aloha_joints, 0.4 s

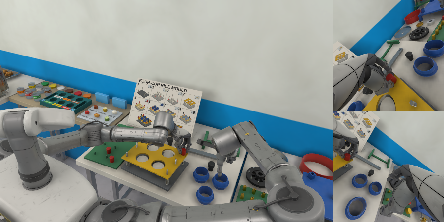R joints 92 89 -88 110 -102 55 -131, 591 -330 188, 0 0 -100, 100 -1 0, 77, tips 11 5 134, 26 97 136, 7 98 135, -11 43 71. L joints 68 17 -58 93 37 -85 59, 681 -104 101, 0 -1 -100, -94 34 -1, 2, tips 17 -40 133, 29 -68 137, 5 -47 126, -11 -47 60. Torso joints 664. Base. Camera -171 -496 893, 74 42 -52, 51 -86 3
[1.180, 0.298, -1.008, 1.627, 0.637, -1.476, 1.031, 0.02, 0.017, -0.040, 0.133, 0.029, -0.068, 0.137, 0.005, -0.047, 0.126, -0.011, -0.047, 0.060, 1.606, 1.547, -1.533, 1.920, -1.775, 0.967, -2.292, 0.74, 0.011, 0.005, 0.134, 0.026, 0.097, 0.136, 0.007, 0.098, 0.135, -0.011, 0.043, 0.071, 0.664, 0.000, 0.000, 0.000]

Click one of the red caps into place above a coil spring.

[1.194, 0.294, -1.001, 1.626, 0.653, -1.494, 1.026, 0.00, 0.024, -0.089, 0.101, 0.019, -0.034, 0.120, 0.005, -0.043, 0.124, -0.011, -0.047, 0.060, 1.607, 1.550, -1.532, 1.923, -1.773, 0.968, -2.293, 0.74, 0.011, 0.005, 0.134, 0.026, 0.098, 0.136, 0.007, 0.097, 0.135, -0.011, 0.044, 0.071, 0.664, 0.000, 0.000, 0.000]
